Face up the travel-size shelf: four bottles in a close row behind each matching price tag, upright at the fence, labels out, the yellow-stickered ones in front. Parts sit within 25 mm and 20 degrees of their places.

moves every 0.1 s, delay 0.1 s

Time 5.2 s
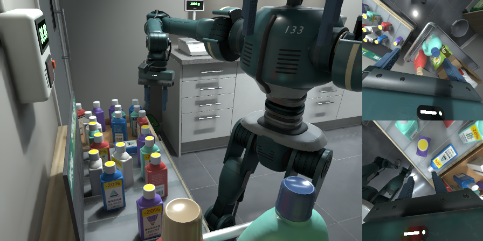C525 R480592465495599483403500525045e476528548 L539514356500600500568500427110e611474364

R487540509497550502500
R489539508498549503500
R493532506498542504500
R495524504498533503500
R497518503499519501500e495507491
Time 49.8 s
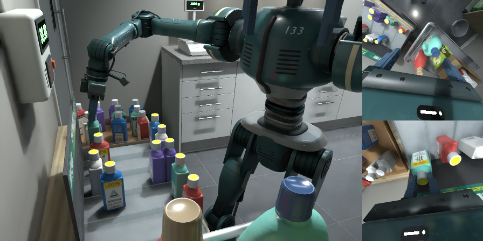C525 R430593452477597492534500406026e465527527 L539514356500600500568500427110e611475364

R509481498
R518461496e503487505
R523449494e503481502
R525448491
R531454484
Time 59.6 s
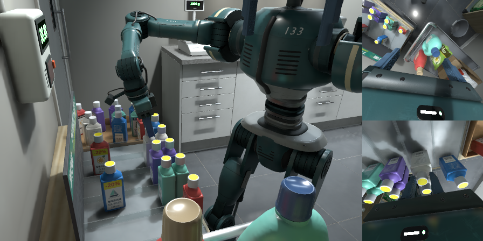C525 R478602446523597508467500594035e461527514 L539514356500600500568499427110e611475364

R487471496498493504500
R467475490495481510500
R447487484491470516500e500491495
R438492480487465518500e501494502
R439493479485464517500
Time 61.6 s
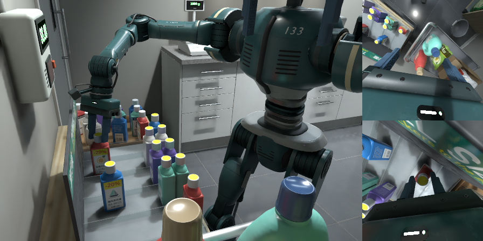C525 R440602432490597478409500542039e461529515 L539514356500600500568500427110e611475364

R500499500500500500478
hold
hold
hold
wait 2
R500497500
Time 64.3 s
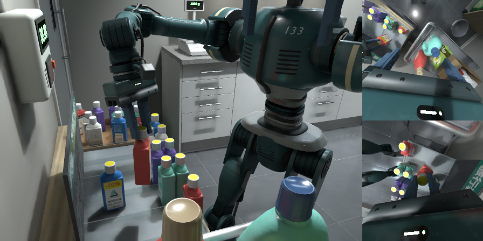C525 R482576385520597487443500418025e467519470 L539514356500600500568499427110e611475364

R536540482500484500500
R534538489500494500500
R526535496
R516530501
R509523502500500500500
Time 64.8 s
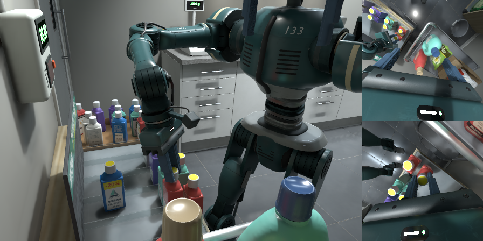C525 R500597378522597491461500408025e474531457 L539514356500600500568499427110e611475364

R505515502
R502507501
hold
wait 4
R499499500
hold
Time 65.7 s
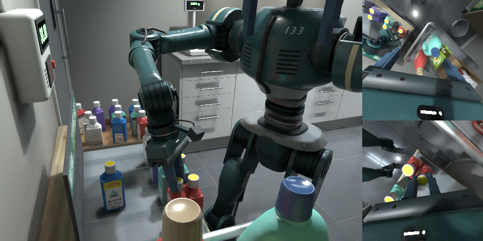C525 R502602379522597491461500408025e474535457 L539514356500600500568500427110e611475364

hold
hold
R500500500500500500510
hold
hold
hold
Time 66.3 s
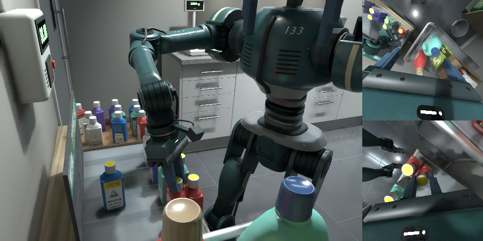C525 R501602379522597491461500408034e474535457 L539514356500600500568500427110e611475364

R498492501500500500511
R495478502500502501500
R484474506501508502500
R467482512503517504500
R452490517504524506500
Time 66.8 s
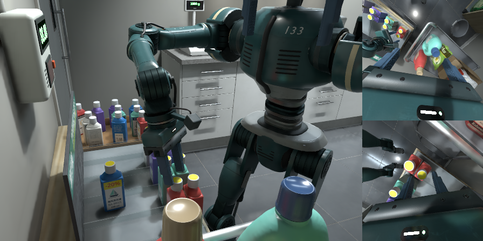C525 R498595380520597490456500410046e472530459 L539514356500600500568500427110e611475364

R445494520505527507500e491484517
R444495521506529506500e493487515
R448495520507529506500
R457496517507526505500
R469497512506521503500
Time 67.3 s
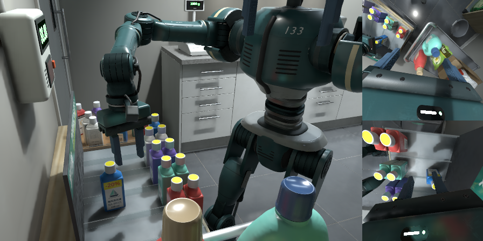C525 R469591390504600494418500443046e468524468 L539514356500600500568500427110e611475364

R479499508504514502500
R486499505502506501500
R491499504
hold
hold
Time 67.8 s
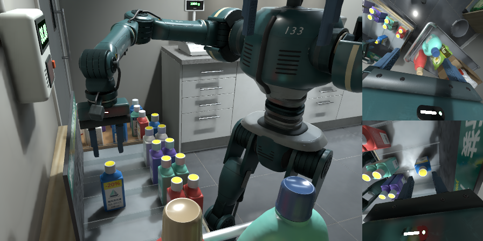C525 R458590394500600500407500463046e468523468 L539514356500600500568500427110e611475364

hold
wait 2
R500500499
hold
R501500500
hold
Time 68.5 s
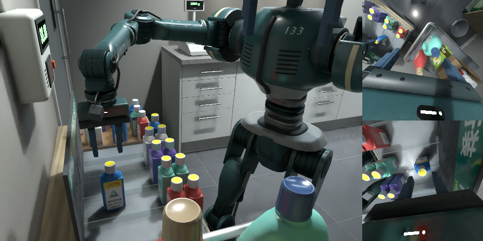C525 R458590394500600500407500463046e468523468 L539514356500600500568500427110e611475364

hold
R499516500
R499531500500500500493
R500531500
R500521499
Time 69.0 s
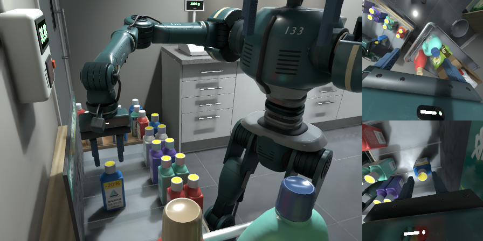C525 R458598394501600500407501463041e468527468 L539514356500600500568499427110e611475364

R501510499
R501503500
hold
R499500500500500500478
hold
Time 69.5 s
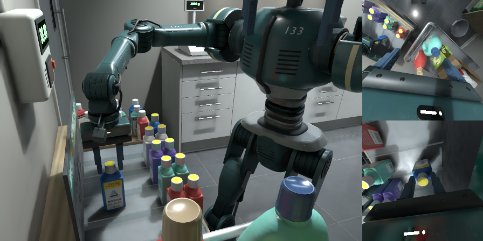C525 R458603394500600500407500463038e468529467 L539514356500600500568500427110e611475364

hold
hold
R501497500
R501482500
R500469500
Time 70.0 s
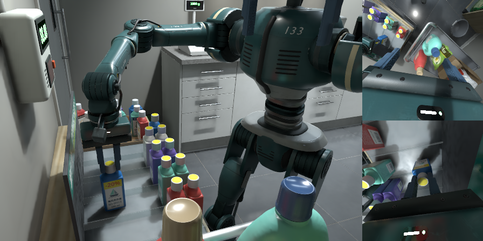C525 R458601394500600500407501463026e468529467 L538514356500600500568499427110e611475364

R500476500
R500491501
hold
hold
R502498519500489501500
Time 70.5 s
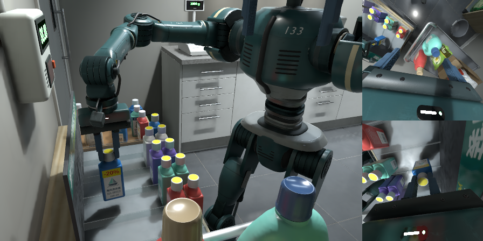C525 R458594394500600500407500463026e468525468 L538514356500600500568499427110e611475364

R504497539500476501500
R502498552500466500500e485492552
R499499558501459499500e488496556
R498499560501456499500e492498559
R497499561501455500500e497499560
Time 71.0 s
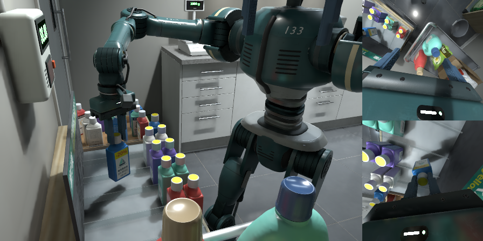C525 R458593418500600500441500419026e461523489 L538514356500600500568500427110e611475364

R498499561501455500500e502501560
R501500561501456499500
R506500561501458499500
R511500558501464500500
R520502553501478500500
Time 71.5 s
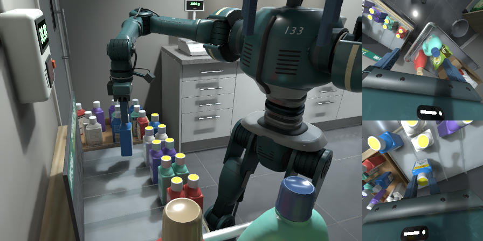C525 R459592451500600500518500402026e463524522 L538514356500600500568500427110e611475364

R526505544501491500500
R523514529
R517521515
R510521507500500499500
R506515503
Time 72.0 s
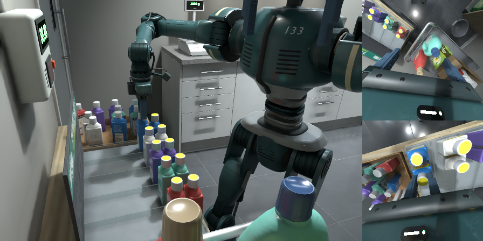C525 R470599468500600500532500405026e471529542 L539514356500600500568500427110e611475364

R503507501
hold
hold
R500500500500500500510
R500500500500500500509
hold
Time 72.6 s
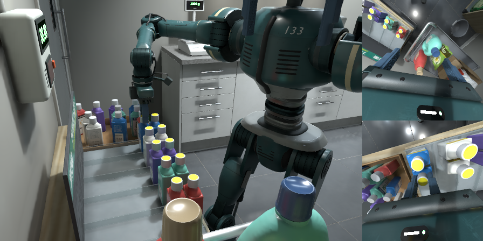C525 R471602468500600500532500405026e472530542 L539514356500600500568500427110e611475364

hold
R500498500500500500512
R500485501
R499472505
R497475516
